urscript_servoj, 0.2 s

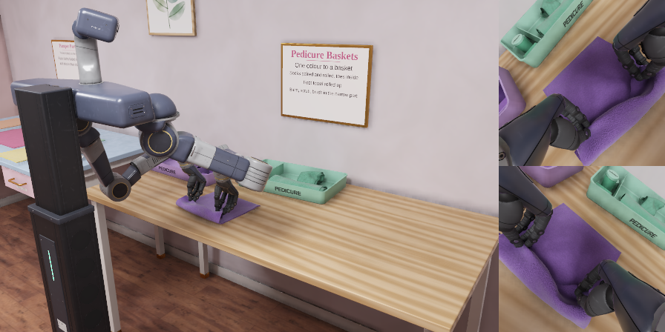R joints 36 63 -97 91 54 -71 60, 454 -82 37, -40 10 -91, 92 4 -40, 0, tips 12 43 122, 20 49 125, 4 61 125, -13 51 122, -28 53 109. L joints -10 27 -5 82 8 -96 0, 479 77 36, -41 2 -91, -87 30 40, 1, tips 17 -38 124, 22 -53 126, 4 -54 126, -13 -47 121, -28 -49 109. Torso joints 608. Base. Camera -721 -1155 751, 75 58 -32, 61 -79 -2
servoj([0.6317, 1.0975, -1.6986, 1.5817, 0.9414, -1.2475, 1.0513]) # right
rq_move(255) # right
set_thumb([0.012, 0.043, 0.122]) # right
set_index([0.020, 0.049, 0.125]) # right
set_middle([0.004, 0.061, 0.125]) # right
set_ring([-0.013, 0.051, 0.122]) # right
set_little([-0.028, 0.053, 0.109]) # right
servoj([-0.1671, 0.4760, -0.0843, 1.4320, 0.1473, -1.6693, 0.0060]) # left
rq_move(253) # left
set_thumb([0.017, -0.038, 0.124]) # left
set_index([0.022, -0.053, 0.126]) # left
set_middle([0.004, -0.054, 0.126]) # left
set_ring([-0.013, -0.047, 0.121]) # left
set_little([-0.028, -0.049, 0.109]) # left
set_torso([0.608])
set_base([0.000, 0.000, 0.0000])

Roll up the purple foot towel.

servoj([0.6313, 1.1020, -1.6929, 1.5830, 0.9468, -1.2525, 1.0491]) # right
rq_move(254) # right
set_thumb([0.015, 0.036, 0.122]) # right
set_index([0.021, 0.058, 0.125]) # right
set_middle([0.004, 0.066, 0.124]) # right
set_ring([-0.013, 0.065, 0.123]) # right
set_little([-0.029, 0.065, 0.110]) # right
servoj([-0.1679, 0.4823, -0.0843, 1.4314, 0.1475, -1.6749, 0.0077]) # left
rq_move(255) # left
set_thumb([0.016, -0.037, 0.123]) # left
set_index([0.021, -0.060, 0.125]) # left
set_middle([0.004, -0.062, 0.125]) # left
set_ring([-0.013, -0.063, 0.122]) # left
set_little([-0.029, -0.062, 0.110]) # left
set_base([0.000, 0.000, -0.0002])
